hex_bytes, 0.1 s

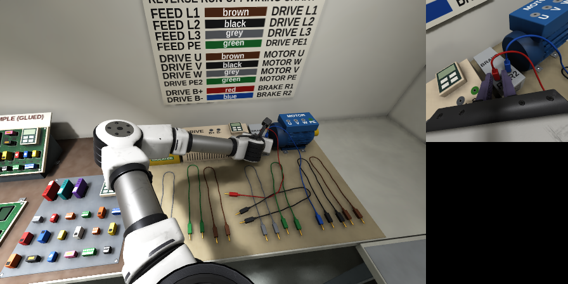R 190 526 578, 32 52 79, 93 0 -38, 20. Base. Head -6 43. Camera 608, 0 69 73, 100 0 0

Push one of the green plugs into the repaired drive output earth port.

8067FF7E1800800800C2C800800800800800
